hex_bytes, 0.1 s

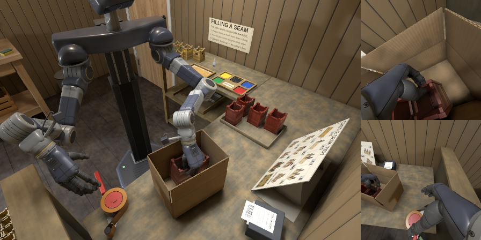R -313 559 376, 36 86 37, 52 14 -84, 96, tips 15 -12 123, 21 106 124, 4 107 125, -13 107 122, -29 105 102. L 3 741 489, -23 97 7, -58 -19 79, 2, tips 15 -37 125, 24 -54 126, 7 -56 126, -10 -43 56, -22 -42 51. Base. Camera 862, -2 67 74, 100 3 0

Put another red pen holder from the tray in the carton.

8008008008008008000008008008008008008008008008008008008008008008007F27FA843800800800FFF800800800800800800800800800800800800800800800800800800
